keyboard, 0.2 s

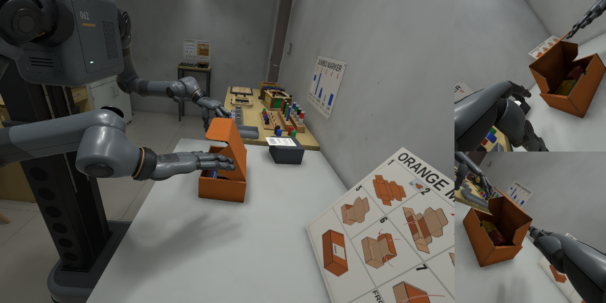R -53 332 432, 38 91 19, 81 -42 41, 29, tips 61 101 75, 33 142 98, 6 152 102, -22 144 97. L -14 334 836, 36 91 -23, -76 42 49, 96, tips 18 13 122, 29 -107 123, 6 -107 124, -13 -40 67. Base. Camera 1249, 4 47 88, 100 -8 0

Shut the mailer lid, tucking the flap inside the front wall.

R> z31 thumb -2 -55 32 index -3 -23 17 middle 0 -24 15 ring 2 -15 13
